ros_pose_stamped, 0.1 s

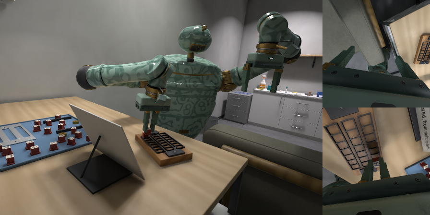R 481 -247 71, -8 -11 -99, 30 -95 8, 17. L 512 143 231, 0 0 -100, 0 -100 0, 110. Base. Camera 1079 -331 301, -95 20 -24, 19 98 6
right_pose: {position: {x: 0.4805, y: -0.2468, z: 0.0711}, orientation: {x: 0.986, y: 0.152, z: -0.049, w: 0.046}}
right_gripper: {position: 0.0166}
left_pose: {position: {x: 0.5123, y: 0.1426, z: 0.2312}, orientation: {x: 1.000, y: 0.000, z: -0.001, w: 0.000}}
left_gripper: {position: 0.1100}
base: {forward: 0.0000, left: 0.0000, turn_left: 0.000}

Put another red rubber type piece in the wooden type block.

right_pose: {position: {x: 0.4801, y: -0.2469, z: 0.0585}, orientation: {x: 0.986, y: 0.152, z: -0.050, w: 0.046}}
right_gripper: {position: 0.0126}
left_pose: {position: {x: 0.5123, y: 0.1425, z: 0.2312}, orientation: {x: 1.000, y: 0.000, z: -0.001, w: 0.000}}
